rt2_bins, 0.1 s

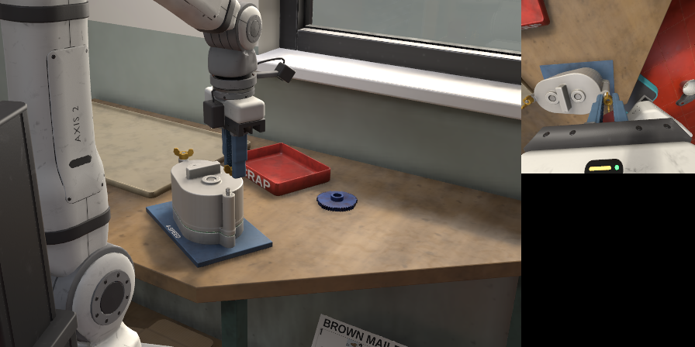R 387 -124 154, 1 0 -100, -76 -65 0, 16. Camera -571 -336 573, 90 16 -40, 18 -98 0

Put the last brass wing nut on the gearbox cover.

0 128 130 123 127 128 128 255
